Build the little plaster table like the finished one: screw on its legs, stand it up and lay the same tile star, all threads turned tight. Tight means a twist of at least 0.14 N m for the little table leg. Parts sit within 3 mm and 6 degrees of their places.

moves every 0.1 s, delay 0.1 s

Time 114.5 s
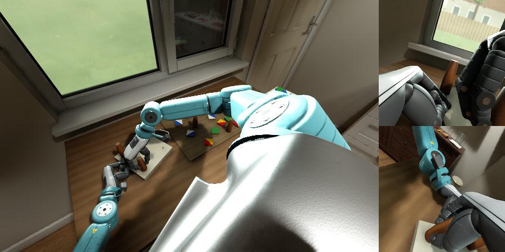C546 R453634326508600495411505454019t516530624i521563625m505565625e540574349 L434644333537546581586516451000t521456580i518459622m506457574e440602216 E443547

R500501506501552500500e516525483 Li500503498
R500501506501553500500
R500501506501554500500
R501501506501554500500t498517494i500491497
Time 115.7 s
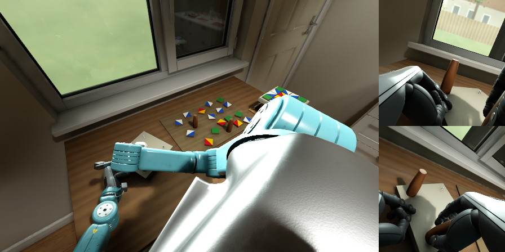C547 R452633327491600496508505600021t514528624i521561624m505565625e523611307 L435644333538546581586516451000t521456580i520461621m506457574e440602215 E443547

Rt501498500i500503500m500502500 Li501504498
Rt500496500i500505500m500504500 L500511495
Rt500494500i500507500m500504500 Li500502499
Rt500496500m500504500
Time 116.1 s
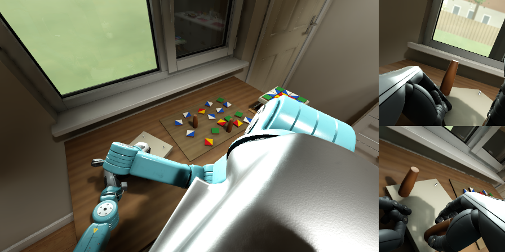C547 R453634327492600497518505598027t516525624i522566625m505568625e520613298 L435644333537546581586516451000t521456580i519462620m506457574e440602215 E443547

R499500500500499500500t500498500i499503500
R499500499501488497500 Li500501500
R498499498502474493500
R499499498500458494500
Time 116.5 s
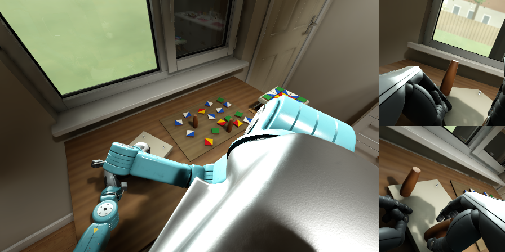C547 R453634327494600497511504599035t516521624i521571625m505572625e521613299 L435644333538545581586516451000t521456580i519462620m506457574e440602216 E443547

R499499500498446497500m499500500 Li499500500
R500499501496441498500 Li498499500
R500498500496439498500e537477546 Li498498500
R499498500497439498500 L499510496
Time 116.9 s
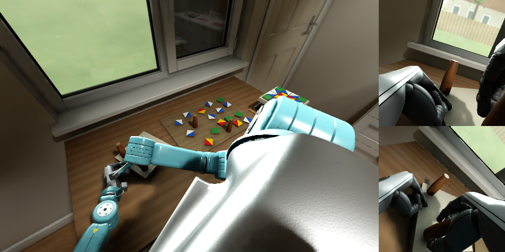C547 R453633326504600496444506583035t516521624i521571625m504572625e534609312 L435644333538545581586516451000t521457580i519461621m506457574e440602215 E443547

R499498500497439497500 Li498497501
R499498500498440497500
R499498500498440497500
R500498500499440497500 Li498498501
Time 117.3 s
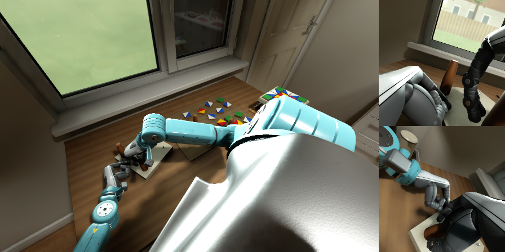C547 R454633326512599500401512510035t516521624i521571625m504572625e542597330 L435644333538546581586516451000t521456580i519461620m506457574e440602215 E443547

R499497501500439497500e475482519
R500498501501439497500
R500498500502439497500
R500498500503440498500
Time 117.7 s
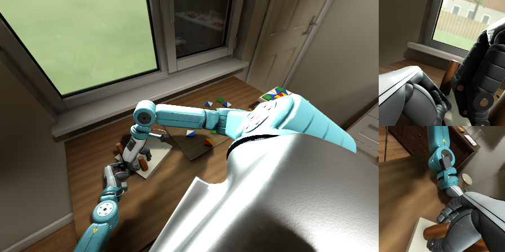C547 R454632326512599512430517431035t516521624i521571625m504572625e533589339 L435644333538546581586516451000t521456580i519461621m506457574e440602215 E443547

R500498500503440499500
R501499501503439500500
R501499502503439500500t500503500i500499500m500498500e471485504
R501499502504440501500t500508500i500494500m500493500e475477509
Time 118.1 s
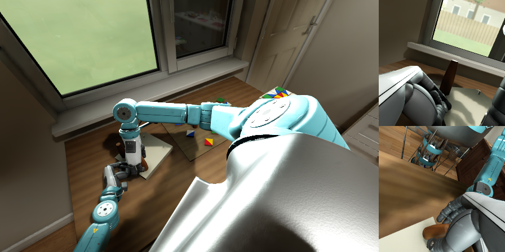C547 R454631326498598522509522403035t516521624i521571625m504572625e519584341 L435644333538546581586516451000t521456580i519461621m506457574e440602215 E443547

R501499502503441502500t499512500i500490500m500489500e480472512
R501499502502450502500t500502499i500500501m501500500e487476510
R500499502502461503500t500507498i500497499m500499499e493480508
R500500501501478502500t501513496i500493497m500498498
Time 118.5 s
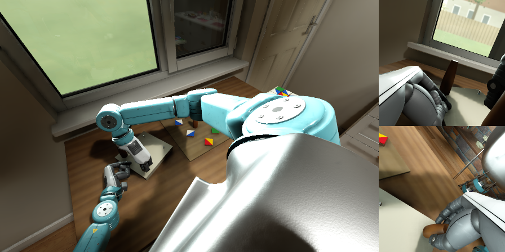C547 R454630327479596517576527441021t515529625i521566626m504564625e511574345 L435644333538546581586515451000t521456580i519461621m506457574e440602215 E443547

R500500501t501517495i500489496m500494498 Li497497501
R499500500500510500500i499490497m500496499
R499500499500525500500t501516495
R499501498500539500500m501495499
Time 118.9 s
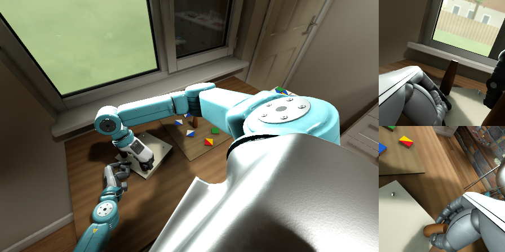C547 R454630327475596515583529453019t516531624i521564624m504565624e510572346 L435644333538546581586515451000t521456580i519461620m506457574e440602215 E443547

R498501498500550500500e513503503
R497501498500555500500
R497501498500557500500 Li498498501
R497501499500557501500e523509500
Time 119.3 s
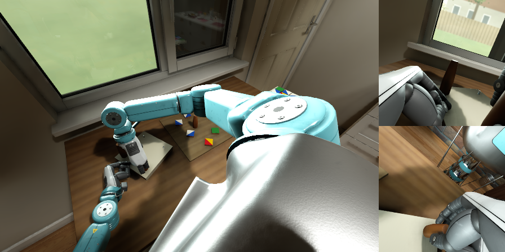C547 R454630327490596527536529411019t515530624i521564624m504565625e515573347 L435644333538546581586515451000t521456580i519460621m506457574e440602215 E443547

R497501500501557500500
R497501500501557500500
R497501501500556500500
R497501501500556500500
